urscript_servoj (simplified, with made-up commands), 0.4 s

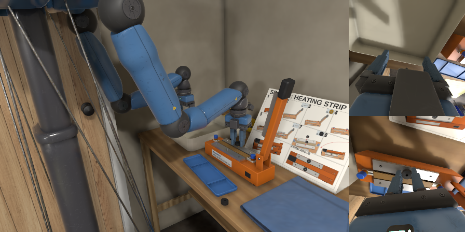R joints -5 15 88 0 -104 165, 526 -174 872, 0 0 -100, 34 -94 0, 27. L joints -12 10 103 0 -113 12, 478 134 913, 0 0 -100, 0 -100 0, 94. Torso joints 733. Base. Camera -166 -844 1347, 48 81 -34, 84 -53 -8
right: servoj([-0.0935, 0.2647, 1.5435, 0.0008, -1.8065, 2.8835])
right: rq_move(182)
left: servoj([-0.2027, 0.1751, 1.7965, -0.0001, -1.9719, 0.2025])
left: rq_move(0)
set_torso([0.733])
set_base([0.000, 0.000, 0.0000])

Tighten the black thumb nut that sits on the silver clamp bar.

right: servoj([-0.0947, 0.2652, 1.5394, 0.0020, -1.8030, 2.8277])
right: rq_move(162)
left: servoj([-0.2030, 0.1749, 1.7973, -0.0002, -1.9723, 0.2028])
set_base([0.000, 0.000, -0.0003])
